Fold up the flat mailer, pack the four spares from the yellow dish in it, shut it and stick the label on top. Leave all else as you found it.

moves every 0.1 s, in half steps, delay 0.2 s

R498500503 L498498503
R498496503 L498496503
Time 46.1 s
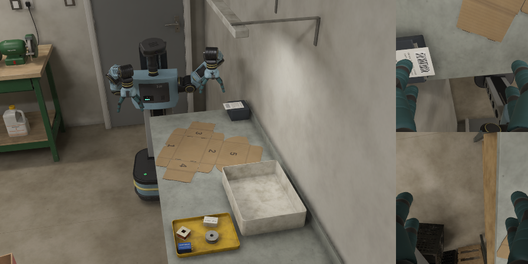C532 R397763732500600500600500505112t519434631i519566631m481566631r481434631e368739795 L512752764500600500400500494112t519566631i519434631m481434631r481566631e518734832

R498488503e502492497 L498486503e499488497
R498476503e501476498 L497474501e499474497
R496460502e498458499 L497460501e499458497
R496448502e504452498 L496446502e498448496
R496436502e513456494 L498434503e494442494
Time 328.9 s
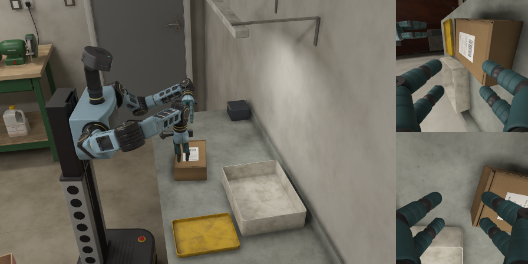C532 R473755607499600500479499598046t519469631i519531631m481531631r481469631e431690544 L478761700501538407499593538046t518531631i519469631m481469631r481531631e406768746

R497496494
hold
hold
hold
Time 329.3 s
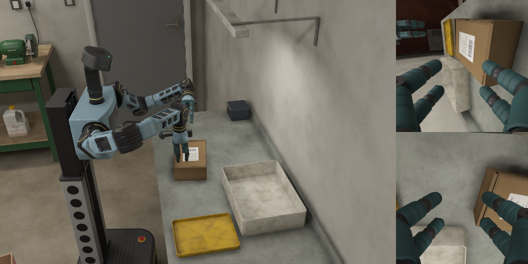C532 R473754605499600500479499598046t519469631i519531631m481531631r481469631e430690543 L478761700501538407499593538046t518531631i519469631m481469631r481531631e406768746

hold
hold
hold
hold
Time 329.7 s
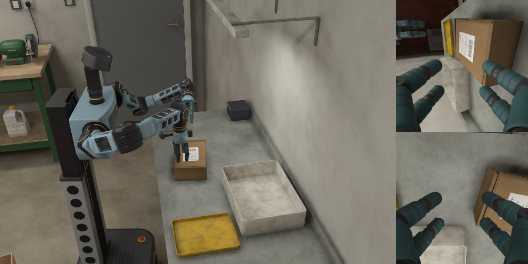C532 R473754605499600500479500598046t519469631i519531631m481531631r481469631e430690543 L478761700501538407499593538046t518531631i519469631m481469631r481531631e406768746

hold
hold
hold
hold
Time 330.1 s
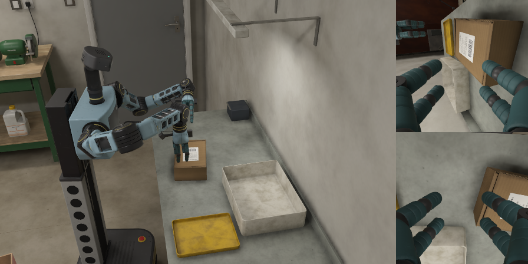C532 R473754605499600500479500598046t519469631i519531631m481531631r481469631e430690543 L478761700501538407499593538046t518531631i519469631m481469631r481531631e406768746

done
